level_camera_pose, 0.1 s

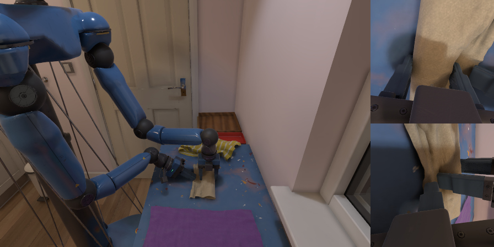R 5 668 683, 83 55 -7, 55 -84 -5, 0. L 77 667 677, -1 100 1, -100 -1 9, 58. Base. Camera 1504, -2 48 87, 100 5 0
R501667421583555493555416495000 L519667419499600501400499509058 B500500500

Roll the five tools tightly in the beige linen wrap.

R501668421583556493556417495001 L520667419500600500400500509057
